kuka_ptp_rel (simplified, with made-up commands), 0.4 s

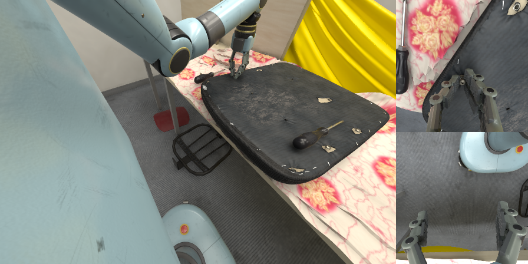R joints -24 0 133 0 -106 0, 217 -241 744, 0 0 -100, 0 100 0, 104. L joints 37 22 70 19 -105 -166, 546 425 819, 0 0 -100, 36 -93 0, 9. Torso joints 434. Camera 116 63 1104, 34 52 -78, 83 -55 0

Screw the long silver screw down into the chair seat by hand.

R: PTP_REL {A1 0.03, A2 -0.07, A3 -0.02, A4 -0.08, A5 -0.03, A6 -0.05}
L: PTP_REL {A1 -0.03, A2 0.02, A3 -0.03, A4 0.06, A5 0.14, A6 18.32}
L: GRIP(17.0)
